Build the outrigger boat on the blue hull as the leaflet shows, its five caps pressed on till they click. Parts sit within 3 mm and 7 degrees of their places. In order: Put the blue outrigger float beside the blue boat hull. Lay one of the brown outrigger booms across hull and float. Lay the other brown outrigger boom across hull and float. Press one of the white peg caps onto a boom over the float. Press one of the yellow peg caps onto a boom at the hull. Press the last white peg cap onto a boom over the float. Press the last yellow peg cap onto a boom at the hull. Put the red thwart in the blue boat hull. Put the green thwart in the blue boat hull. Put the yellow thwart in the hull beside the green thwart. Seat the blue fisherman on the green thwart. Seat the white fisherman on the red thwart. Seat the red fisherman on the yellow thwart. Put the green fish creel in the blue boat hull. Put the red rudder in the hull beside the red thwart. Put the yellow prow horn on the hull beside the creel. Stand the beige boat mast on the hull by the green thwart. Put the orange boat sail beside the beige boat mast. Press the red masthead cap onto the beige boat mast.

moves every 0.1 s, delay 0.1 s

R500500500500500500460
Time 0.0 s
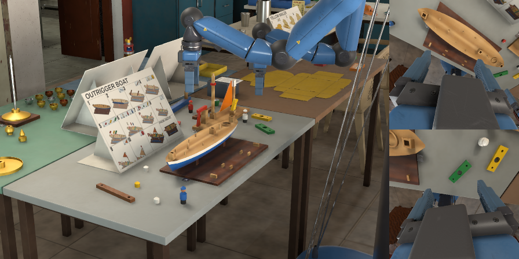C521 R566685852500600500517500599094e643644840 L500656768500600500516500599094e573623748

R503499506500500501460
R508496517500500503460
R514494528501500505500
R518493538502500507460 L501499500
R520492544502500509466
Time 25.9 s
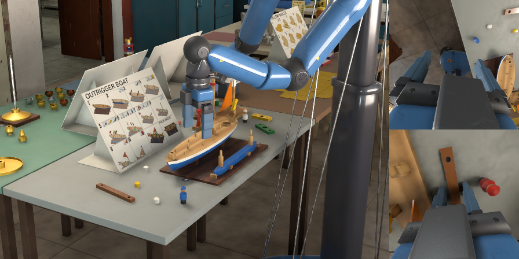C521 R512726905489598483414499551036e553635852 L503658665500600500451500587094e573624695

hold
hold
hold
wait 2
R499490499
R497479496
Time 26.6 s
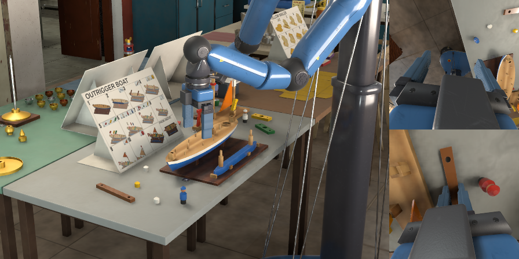C521 R512725905489598483414499551019e554635851 L503658665500600500451500587094e573624695

R494471489500500499500
R490467483501499499500
R488464480501499499500
R487464479501499499500
R487464478501499499500
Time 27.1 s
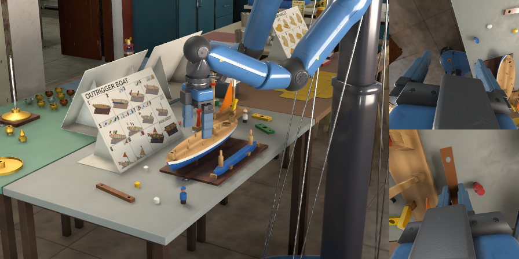C521 R508710899490598485414499551019e556640841 L503658665500600500451500587094e573624695

R487464478
R488466475500500499500
R489468472500500499500
R491474466500500499500
R494480462500501499500
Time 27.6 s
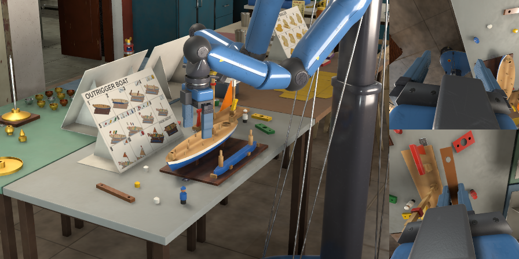C521 R500690884492599487413499550019e558643831 L503658665500600500451500587094e573624695

R498489458
R500496456499502500500
R502499456499503500500
R503500456
R503501456499502501500
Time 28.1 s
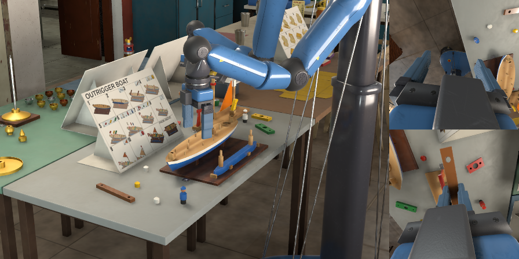C521 R499685860492599487415500553019e567646819 L503658665500600500451500587094e573624695

R502501456499503501500
R502500455
R502500455499502500500
R503500456499503500500
R504500457499503500500
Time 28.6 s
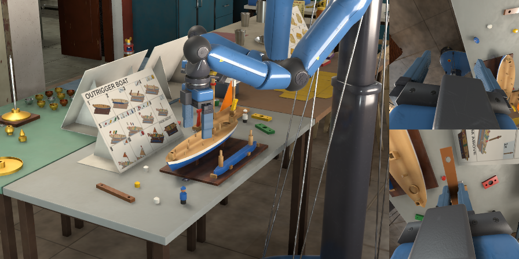C521 R500686835491599487418500557019e578646811 L503658665500600500451500587094e573624695

R505500457499502500500
R506500456499502500500
R509500457499502501500
R512500458499503501500
R516500459499503500500
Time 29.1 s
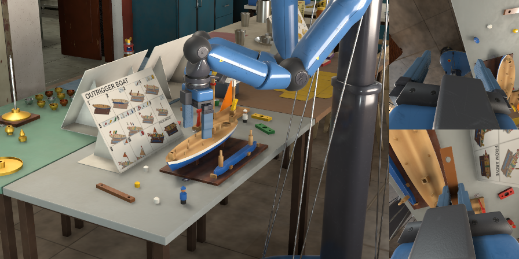C521 R504686811490599488421500561019e589645812 L503658665500600500451500587094e573624695

R520500461499503499500
R522500466499506500500
R522501473499510500500
R518503486499514500500
R515504498499517500500
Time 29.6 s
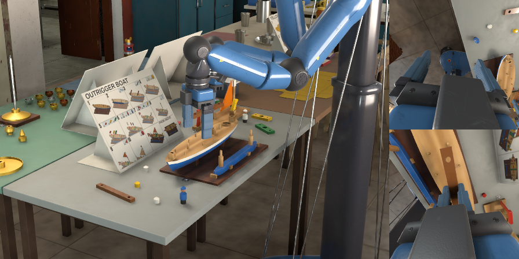C521 R514686793489599488428500569019e597643818 L503658665500600500451500587094e573624695

R512505504499518501500
R511505506500519501500
R511504506500519500500
R511504506500518500500
R511504506499518501500
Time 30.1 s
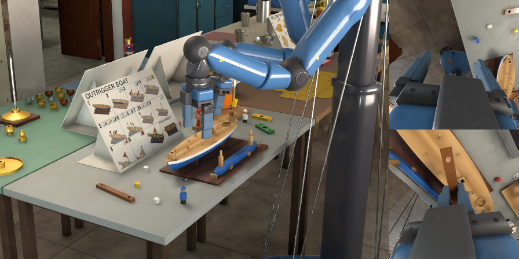C521 R521689795484598493459500591019e607640823 L503658665500600500451500587094e573624695

R511504506500519501500
R511505506500518501500
R511505506500518501500
R512504506500519500500
R511504506500519500500
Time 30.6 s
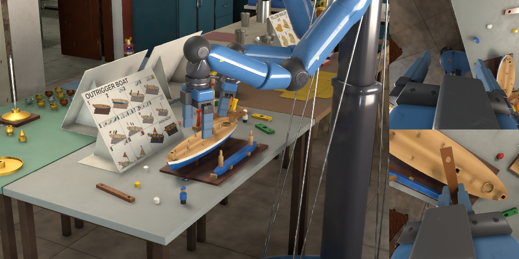C521 R528691798481598499494500600019e614636828 L503658665500600500451500587094e573624695

R511504506500518501500
R512504506500518501500
R512504506500519501500
R512504506500519500500
R512505506500518500500
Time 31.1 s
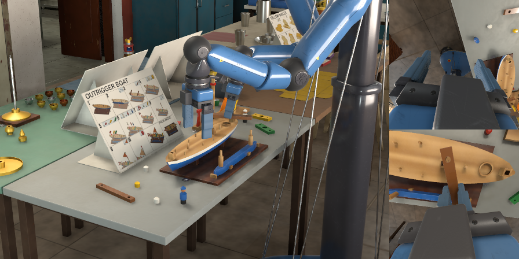C521 R534694801481598506530500596019e617633834 L503658665500600500451500587094e573624695

R511504506500517501500
R507502504500511500500
hold
hold
R501508500500502500500
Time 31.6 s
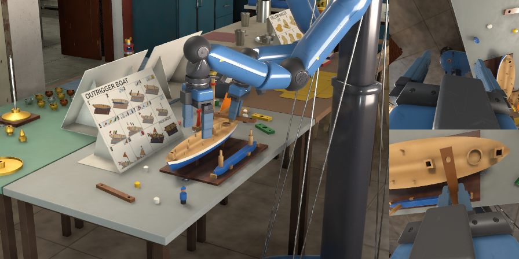C521 R538695803482598510548500588019e618632837 L503658665500600500451500587094e573624695

R503515501500505501500
R502510501
hold
hold
hold
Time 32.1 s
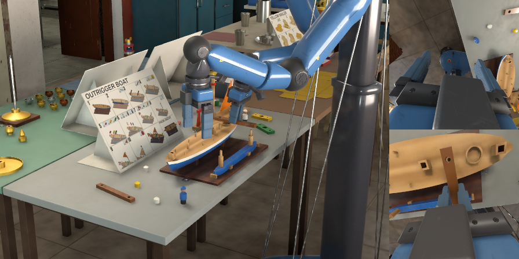C521 R538699804482598510552501585019e617632838 L503658665500600500451500587094e573624695

hold
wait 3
R500505500500500499500
R500509500
R500510500
R500508500
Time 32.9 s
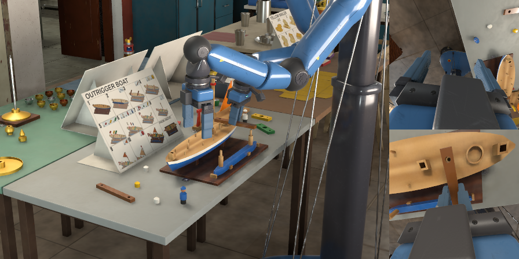C521 R538702804483598510552500585019e617632837 L503658665500600500451500587094e573624695

R500509500
R500510500
R500510500
R500509500
R500506500
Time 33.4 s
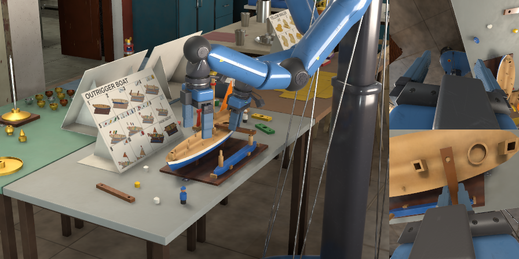C521 R538708803483598510552500585019e616633837 L503658665500600500451500587094e573624695

hold
hold
R500500500500500500513
hold
hold
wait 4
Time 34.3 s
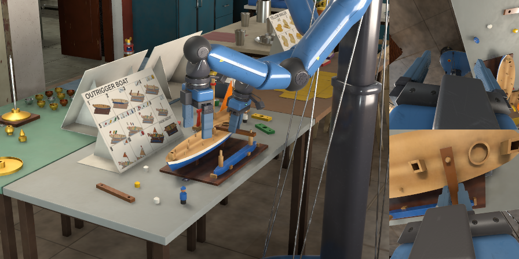C521 R538708803482598511552500585019e616633837 L503658665500600500451500587094e573624695

hold
hold
hold
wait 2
R500490500500499500500 L505505493498500504500
R497481498500497499500 L512512486497501507500
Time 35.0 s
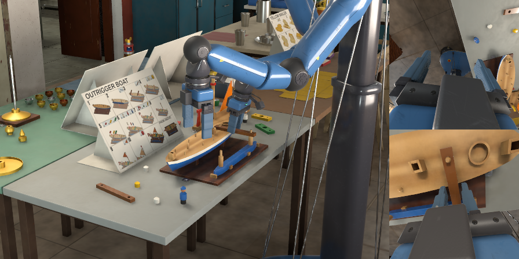C521 R538708803482598511552500586032e616633837 L503658664499600500451500587094e573624695

R486478493499493498500 L520518480498502504500
R475478487498490497500 L525523475499502500500
R466482483498487496500 L527527471499503501500
R462486482499485495500 L528528469498503504500
R465489483499486495500 L528528469497503506500
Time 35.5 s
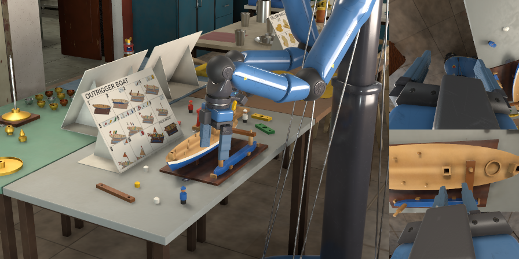C521 R524696797487599504533500595032e605640825 L517672649491600496455499590094e588633693

R470491485499489496500 L528527470496503506500
R476493489499492498500 L526524473497503505500
R483494492500494499500 L523521477498502504460
R491496496500497499500 L519516482498501503460
L514512487498501502460
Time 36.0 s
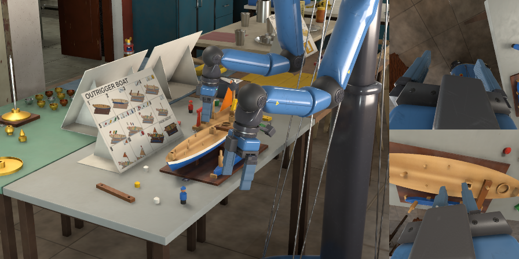C521 R512693791491600502518500598032e591645819 L530685635482598493460500591090e599638693

R500500500 L507506493499501501460
L502502498500500500460
hold
hold
hold
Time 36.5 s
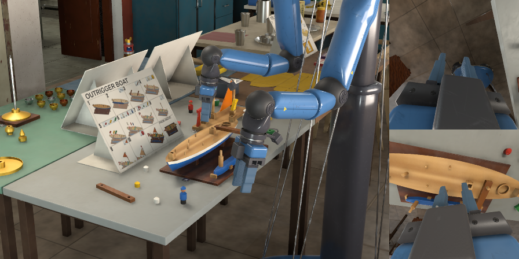C521 R512693791491600501519500598032e591645819 L532686633481598492460500592036e600638693

hold
B500500498
B500502492
B500504483
B500505473
B501507464
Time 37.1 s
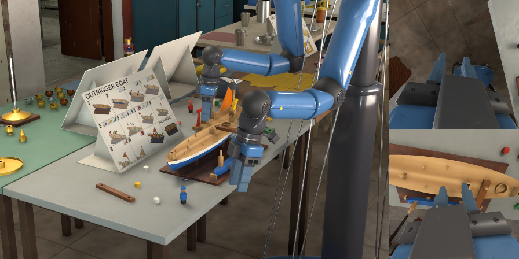C521 R513693794491600502522500597032e594645819 L527686635481598493464500593036e597638693

B501509456
B501510449
B502512442
B502513435
B502514430
